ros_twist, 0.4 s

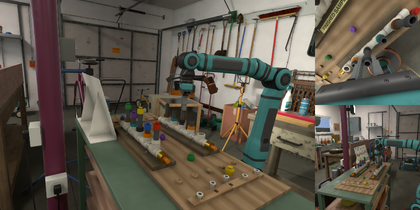R 508 -143 170, 1 0 -100, -55 -83 0, 25. Camera 1125 525 376, -55 -80 -22, -83 55 6

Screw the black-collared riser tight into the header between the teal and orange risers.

twist: {linear: {x: 0.007, y: 0.006, z: 0.000}, angular: {x: 0.00, y: 0.00, z: 0.00}}
gripper: {position: 0.001}
